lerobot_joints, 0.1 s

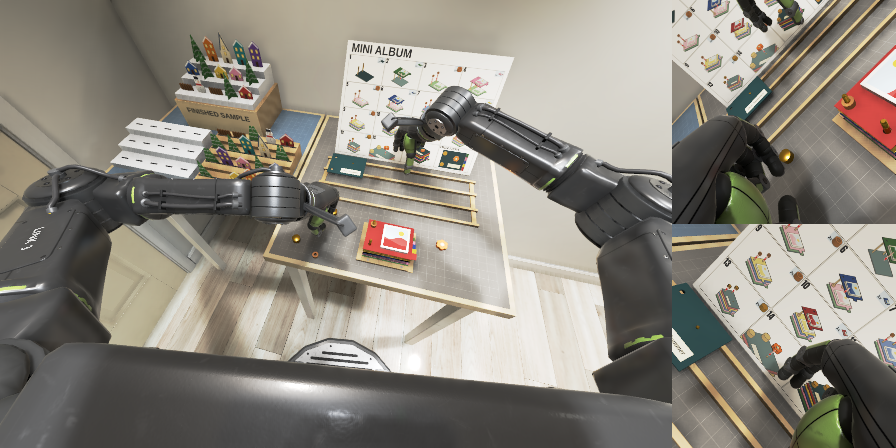R joints 75 32 -77 83 52 -66 44, 615 -129 94, -1 0 -100, 98 18 -1, 74, tips 15 2 125, 24 91 126, 6 91 125, -10 40 66, -21 39 60. L joints 69 38 -84 130 38 -82 70, 398 56 84, 1 0 -100, -93 36 -1, 9, tips 18 -29 106, 18 -64 108, 6 -43 74, -10 -40 66, -21 -40 59. Torso joints 392. Base. Head 5 57. Camera 92 6 547, 55 5 -84, 9 -100 0
{"right_j1.pos": 74.7, "right_j2.pos": 32.1, "right_j3.pos": -77.0, "right_j4.pos": 83.5, "right_j5.pos": 51.8, "right_j6.pos": -65.5, "right_j7.pos": 44.2, "right_grip.pos": 77, "right_thumb_x.pos": 15.1, "right_thumb_y.pos": 2.4, "right_thumb_z.pos": 124.7, "right_index_x.pos": 23.6, "right_index_y.pos": 91.2, "right_index_z.pos": 125.7, "right_middle_x.pos": 6.0, "right_middle_y.pos": 91.3, "right_middle_z.pos": 125.2, "right_ring_x.pos": -9.7, "right_ring_y.pos": 40.3, "right_ring_z.pos": 66.2, "right_little_x.pos": -21.2, "right_little_y.pos": 39.2, "right_little_z.pos": 59.8, "left_j1.pos": 69.1, "left_j2.pos": 38.4, "left_j3.pos": -83.8, "left_j4.pos": 130.2, "left_j5.pos": 37.9, "left_j6.pos": -81.6, "left_j7.pos": 69.8, "left_grip.pos": 10, "left_thumb_x.pos": 17.7, "left_thumb_y.pos": -29.5, "left_thumb_z.pos": 106.0, "left_index_x.pos": 17.5, "left_index_y.pos": -64.4, "left_index_z.pos": 108.0, "left_middle_x.pos": 6.4, "left_middle_y.pos": -43.2, "left_middle_z.pos": 73.8, "left_ring_x.pos": -9.6, "left_ring_y.pos": -39.8, "left_ring_z.pos": 65.6, "left_little_x.pos": -21.4, "left_little_y.pos": -39.6, "left_little_z.pos": 59.1, "t1.pos": 391.5, "forward.pos": 0.0, "left.pos": 0.0, "turn_left.pos": 0.0, "pan.pos": 4.9, "tilt.pos": 56.6}

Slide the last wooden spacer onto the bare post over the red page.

{"right_j1.pos": 74.6, "right_j2.pos": 32.1, "right_j3.pos": -77.0, "right_j4.pos": 83.3, "right_j5.pos": 51.9, "right_j6.pos": -65.4, "right_j7.pos": 44.1, "right_grip.pos": 77, "right_thumb_x.pos": 15.2, "right_thumb_y.pos": 3.1, "right_thumb_z.pos": 124.7, "right_index_x.pos": 23.6, "right_index_y.pos": 90.8, "right_index_z.pos": 125.7, "right_middle_x.pos": 6.0, "right_middle_y.pos": 90.8, "right_middle_z.pos": 125.3, "right_ring_x.pos": -9.8, "right_ring_y.pos": 40.8, "right_ring_z.pos": 65.6, "right_little_x.pos": -21.8, "right_little_y.pos": 39.1, "right_little_z.pos": 59.3, "left_j1.pos": 69.1, "left_j2.pos": 38.4, "left_j3.pos": -83.8, "left_j4.pos": 130.1, "left_j5.pos": 38.0, "left_j6.pos": -81.6, "left_j7.pos": 69.7, "left_grip.pos": 10, "left_thumb_x.pos": 17.7, "left_thumb_y.pos": -29.8, "left_thumb_z.pos": 106.1, "left_index_x.pos": 17.4, "left_index_y.pos": -64.3, "left_index_z.pos": 107.9, "left_middle_x.pos": 6.4, "left_middle_y.pos": -43.3, "left_middle_z.pos": 74.1, "left_ring_x.pos": -9.6, "left_ring_y.pos": -39.7, "left_ring_z.pos": 65.6, "left_little_x.pos": -21.2, "left_little_y.pos": -39.5, "left_little_z.pos": 58.6, "t1.pos": 391.5, "forward.pos": -2.2, "left.pos": -2.0, "turn_left.pos": 1.3, "pan.pos": 4.9, "tilt.pos": 56.6}
